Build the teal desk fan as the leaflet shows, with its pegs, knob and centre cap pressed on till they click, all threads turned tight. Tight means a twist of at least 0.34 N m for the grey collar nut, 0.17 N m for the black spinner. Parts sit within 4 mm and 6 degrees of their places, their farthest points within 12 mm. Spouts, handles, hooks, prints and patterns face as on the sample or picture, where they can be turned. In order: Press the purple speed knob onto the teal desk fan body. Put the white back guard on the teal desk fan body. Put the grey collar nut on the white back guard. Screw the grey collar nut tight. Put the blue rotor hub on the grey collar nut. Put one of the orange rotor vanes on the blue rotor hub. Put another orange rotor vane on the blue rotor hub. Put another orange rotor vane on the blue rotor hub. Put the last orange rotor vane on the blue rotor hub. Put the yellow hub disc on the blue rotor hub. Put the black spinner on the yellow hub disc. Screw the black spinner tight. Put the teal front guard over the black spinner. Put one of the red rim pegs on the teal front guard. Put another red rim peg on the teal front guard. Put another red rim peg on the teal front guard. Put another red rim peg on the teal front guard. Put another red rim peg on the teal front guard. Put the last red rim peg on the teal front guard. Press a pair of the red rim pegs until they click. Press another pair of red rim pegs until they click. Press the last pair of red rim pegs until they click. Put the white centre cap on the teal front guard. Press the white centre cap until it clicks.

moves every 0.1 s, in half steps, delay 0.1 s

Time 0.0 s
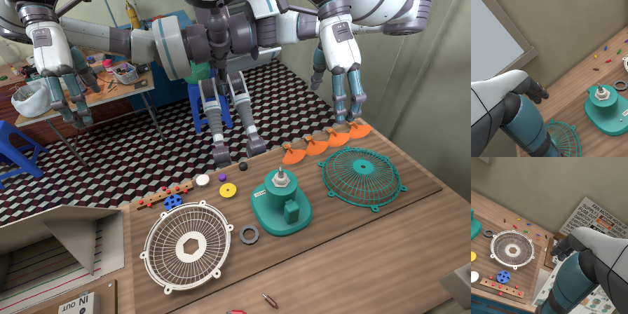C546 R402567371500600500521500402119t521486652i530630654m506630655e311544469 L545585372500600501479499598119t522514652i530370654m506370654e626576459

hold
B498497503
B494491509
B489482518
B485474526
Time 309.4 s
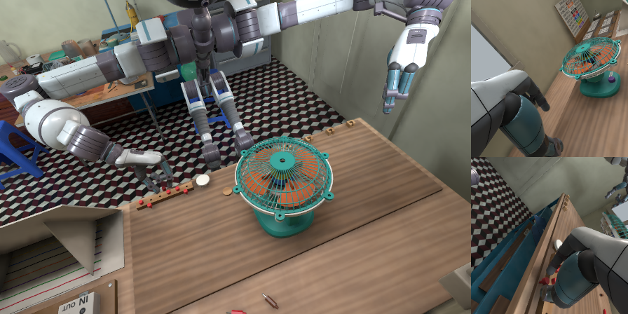C546 R416651367518593467594493533011t521536653i523580655m509554593e295593439 L586597379492599485541517589038t522482653i522402655m509446592e619573518

R500474498
R500460500
R502454500
R502456500
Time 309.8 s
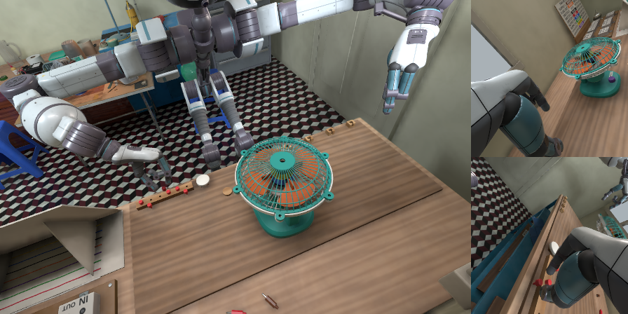C546 R416645367519593468594492533011t522536653i523580655m509554593e295592439 L586597379492599485541517590038t522482653i522402655m509446592e619573518

R500470498
R500488500
R500498500
hold
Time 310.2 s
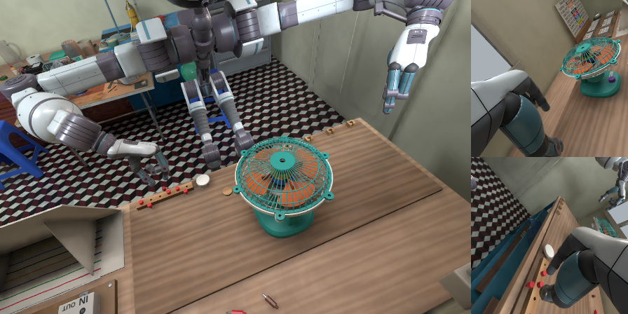C546 R417640367519593468594492533011t522536653i523580655m509554593e295592439 L586597379492599485541517590038t522482653i522402655m509446592e619573518

hold
Rt500499500i500501500
Rt500492502i499510502
Rt499476502i498527502
Rt500462501i498539500
Rt500460497i499538496
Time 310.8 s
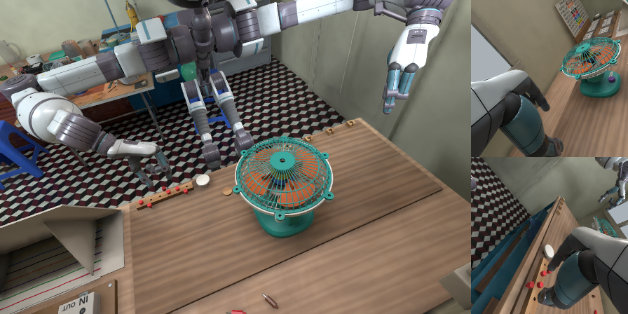C546 R417640367519593468594492533034t521522656i522598658m509554593e295592439 L586597379492599485541517590038t522482653i522402655m509446592e619573518

Rt500471496i500524495
hold
hold
hold
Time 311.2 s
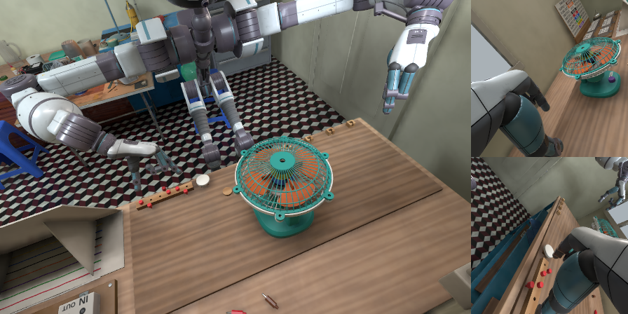C546 R417640367519593468594492533083t521487652i521627654m509554593e295592439 L586597379492599485541517589038t522482653i522402655m509446592e619573518

R500500500502496502500t501502501i500497501
R500500498504492502500t501506501i500494501
R503500494510486505500t500509501i500491501
R503500492511482507500t500511501i500490500e523484458 Le498500500
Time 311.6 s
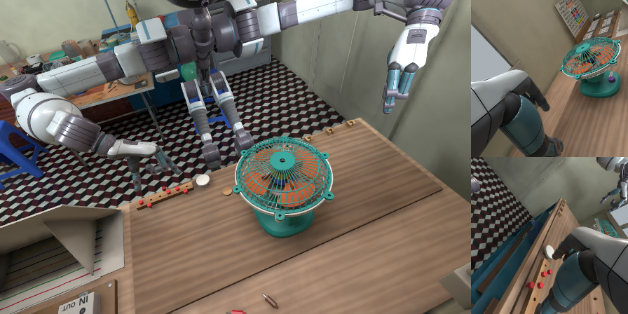C546 R417640367519594470593493536079t521489652i521622655m509554593e295592438 L586597379492599485541517590038t522482653i522402655m509446592e619573518

R505500492513478509500t500511501i500490500
R503500492513478511500i500489500
R505502494515478512500i500489498
R505506494513480511500t499501498i500489493
